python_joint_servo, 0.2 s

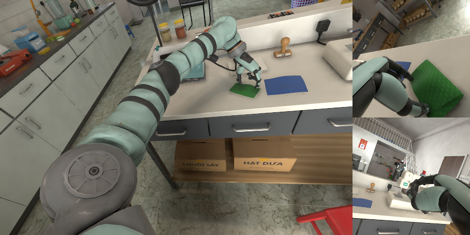R joints 166 63 -147 144 6 -56 -173, 487 -52 209, 38 60 -70, 82 12 55, 0, tips 28 65 79, 24 92 102, 4 34 54. L joints 80 59 -48 42 146 -103 -50, 651 361 15, 1 -1 -100, -18 98 -1, 33, tips 13 -7 105, 13 -69 105, 5 -37 62. Torso joints 124. Camera 199 70 427, 29 64 -71, 76 -60 -23
right.servo_j([2.894, 1.106, -2.561, 2.520, 0.112, -0.983, -3.014])
right.gripper.move(0.000)
right.move_thumb(0.028, 0.065, 0.079)
right.move_index(0.024, 0.092, 0.102)
right.move_middle(0.004, 0.034, 0.054)
left.servo_j([1.394, 1.037, -0.833, 0.740, 2.540, -1.804, -0.876])
left.gripper.move(0.033)
left.move_thumb(0.013, -0.007, 0.105)
left.move_index(0.013, -0.069, 0.105)
left.move_middle(0.005, -0.037, 0.062)
torso.move(0.124)

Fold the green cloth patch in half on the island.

left.servo_j([1.394, 1.038, -0.832, 0.742, 2.540, -1.805, -0.875])
left.gripper.move(0.034)
left.move_thumb(0.013, -0.006, 0.104)
